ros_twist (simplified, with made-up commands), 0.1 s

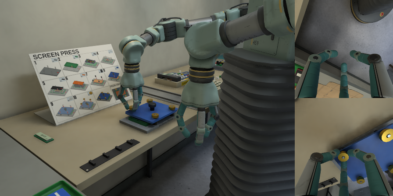R 579 -98 856, 0 0 -100, -94 35 0, 23, tips 0 -20 147, 16 10 146, -17 9 147. L 452 291 921, 0 0 -100, -96 -29 0, 36, tips 0 26 146, 23 -13 147, -23 -13 147. Base. Camera 675 832 1229, -16 -93 -34, -99 16 0

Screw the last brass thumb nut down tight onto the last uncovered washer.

right_twist: {linear: {x: 0.003, y: 0.000, z: 0.003}, angular: {x: 0.00, y: 0.00, z: -1.16}}
right_gripper: {position: 0.027}
right_thumb: {thumb_x: 0.000, thumb_y: -0.016, thumb_z: 0.002}
right_index: {index_x: 0.014, index_y: 0.008, index_z: 0.002}
right_middle: {middle_x: -0.010, middle_y: 0.011, middle_z: 0.002}
left_twist: {linear: {x: 0.000, y: 0.000, z: 0.000}, angular: {x: 0.00, y: 0.00, z: 0.00}}
left_gripper: {position: 0.037}
left_thumb: {thumb_x: 0.000, thumb_y: 0.000, thumb_z: 0.000}
left_index: {index_x: 0.000, index_y: 0.000, index_z: 0.000}
left_middle: {middle_x: 0.000, middle_y: 0.000, middle_z: 0.000}
cmd_vel: {linear: {x: 0.000, y: 0.000}, angular: {z: 0.00}}
